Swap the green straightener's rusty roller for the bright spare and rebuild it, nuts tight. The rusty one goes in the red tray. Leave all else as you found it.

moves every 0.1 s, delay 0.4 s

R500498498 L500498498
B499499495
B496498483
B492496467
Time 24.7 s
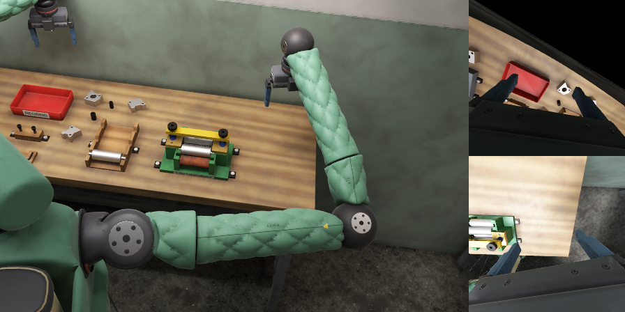C549 R551750518500600500599500514110e584749408 L362759590500600500599500514110e275719498

B488494453
B485492443
B483491434
B483491433
B483492434
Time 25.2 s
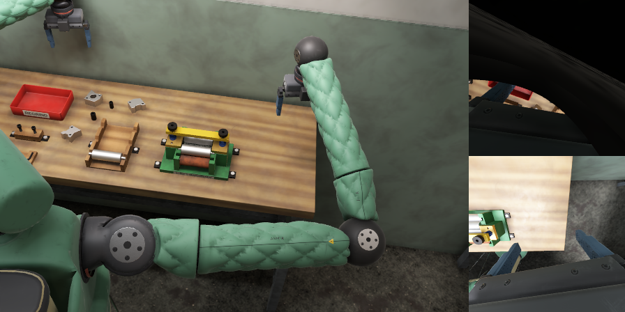C549 R563750504500600499600500507110e587749396 L379760590500600500600500507110e284719502

B485493440
B488494452
B491495465
L499500499 B495497482
hold
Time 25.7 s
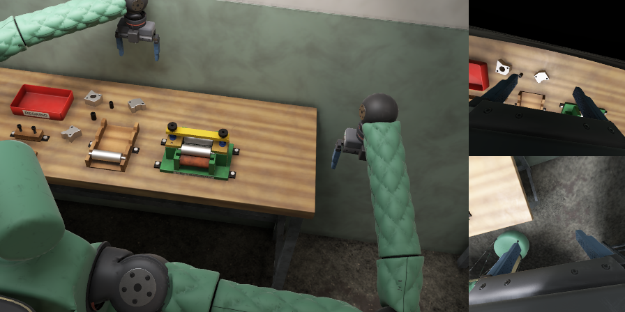C549 R596750450500600500598500483110e593749341 L438759577500600500598500483110e323719516

hold
hold
hold
L503497499 B500500500
L501498498 E510499
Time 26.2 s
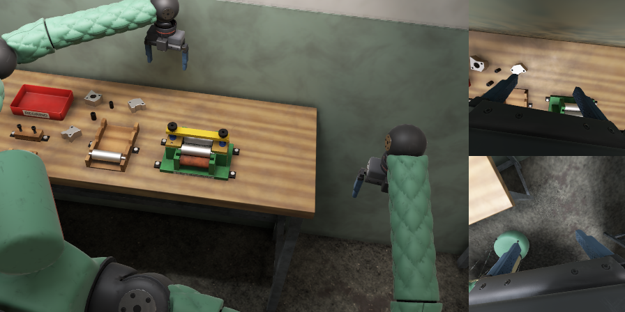C549 R604750431500600500597500474110e592748317 L457759570500600500597500474110e342719518

E533497
R498498498 E565494
E597491
E625489
E643487
